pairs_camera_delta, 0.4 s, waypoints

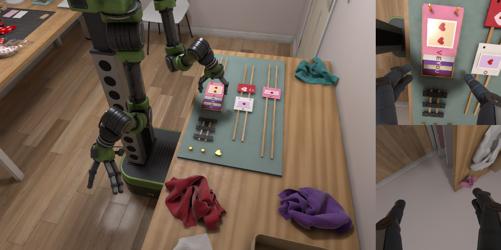R -287 211 936, 1 100 -2, 82 -2 -57, 126, tips 0 -75 146, 12 74 147, -12 74 147. L 122 -167 1329, 3 65 76, 97 16 -18, 101, tips 0 60 146, 12 -58 147, -12 -58 146. Base. Camera 985, -4 -67 -74

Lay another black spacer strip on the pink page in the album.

R: position x=+0 y=+0 z=+0 | L: position x=-26 y=+87 z=-57 rotation rx=-1.0 ry=+0.0 rz=+0.1 grip=+1 thumb thumb_x=+0 thumb_y=+0 thumb_z=+0 index index_x=+0 index_y=+0 index_z=+0 middle middle_x=+0 middle_y=+0 middle_z=+0 | base forward=+0 left=+0 turn_left=+0.0
